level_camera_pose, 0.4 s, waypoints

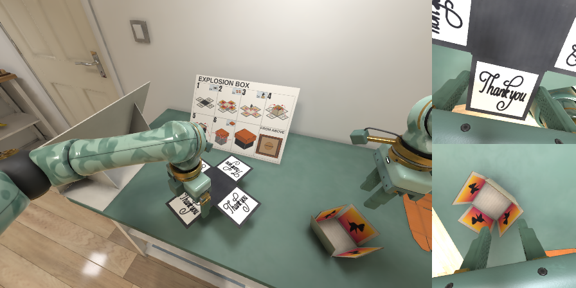R 357 350 219, 0 100 1, 41 0 91, 40. L -66 423 250, 0 100 -1, 72 -1 -70, 96. Base. Camera 1326, 0 66 75, 100 0 0
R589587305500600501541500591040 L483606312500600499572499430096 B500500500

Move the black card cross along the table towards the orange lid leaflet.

L484626313500600500571500429088
